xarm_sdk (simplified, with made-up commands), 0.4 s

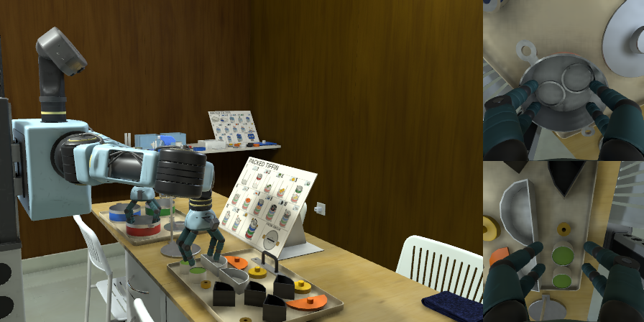R 363 -240 83, 0 0 -100, -100 2 0, 56, tips 19 -36 131, 19 36 131, -19 36 131, -19 -36 131. L 384 256 51, 0 0 -100, 83 -55 0, 72, tips 19 44 131, 19 -44 132, -19 -44 132, -19 43 131. Base. Camera -167 -1255 524, 54 83 -16, 84 -54 1
right.set_servo_cartesian([363.1, -239.5, 82.5, -179.8, -0.1, -91.0])
right.set_gripper_position(427)
right.move_thumb(18.6, -36.1, 130.7)
right.move_index(18.6, 36.2, 130.7)
right.move_middle(-18.6, 36.2, 130.7)
right.move_ring(-18.6, -36.2, 130.7)
left.set_servo_cartesian([384.0, 255.9, 50.7, -179.9, -0.3, 56.6])
left.set_gripper_position(544)
left.move_thumb(18.6, 44.2, 131.3)
left.move_index(18.6, -43.5, 131.5)
left.move_middle(-18.6, -43.5, 131.5)
left.move_ring(-18.6, 43.2, 131.5)
base.move(0.0, 0.0, 0.0)

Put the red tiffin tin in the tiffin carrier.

right.set_servo_cartesian([363.0, -239.4, 82.6, -179.8, -0.1, -91.0])
right.set_gripper_position(431)
right.move_thumb(18.6, -36.3, 130.6)
right.move_index(18.6, 36.6, 130.7)
right.move_middle(-18.6, 36.6, 130.7)
right.move_ring(-18.6, -36.6, 130.7)
left.set_servo_cartesian([383.9, 256.0, 56.5, -180.0, -0.3, 56.6])
left.set_gripper_position(733)
left.move_thumb(19.3, 55.9, 129.8)
left.move_index(18.6, -56.6, 129.4)
left.move_middle(-18.6, -59.0, 129.3)
left.move_ring(-18.6, 54.4, 130.4)
base.move(-0.2, 0.0, 0.0)
